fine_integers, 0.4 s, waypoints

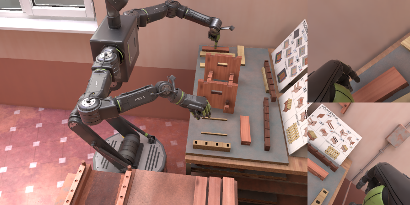R 492 -368 1041, 34 2 -94, 94 6 34, 17, tips 15 25 125, 15 69 126, 7 44 75, -10 40 66, -22 39 59. L 522 548 857, 0 0 -100, 2 -100 0, 34, tips 15 -13 125, 15 -80 126, 7 -44 74, -10 -40 66, -21 -39 60. Base. Camera 508 -1369 1972, -17 74 -65, 98 19 -4
49232,-36754,104137,19687,21073,3687,1700,1523,2456,12488,1500,6946,12560,661,4366,7452,-956,4040,6633,-2159,3919,5946,52182,54825,85735,-31405,-258,72,3414,1532,-1294,12458,1545,-8038,12559,655,-4379,7427,-984,-4037,6593,-2137,-3903,5952,0,0,0

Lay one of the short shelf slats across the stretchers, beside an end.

49221,-36751,104120,19689,21073,3695,1677,1541,2475,12486,1444,6957,12550,656,4376,7473,-960,4015,6605,-2145,3919,5950,52363,54778,82727,-31341,-250,46,3398,1538,-1292,12459,1548,-8057,12560,656,-4380,7438,-990,-3975,6612,-2136,-3945,5929,-5,-1,-2
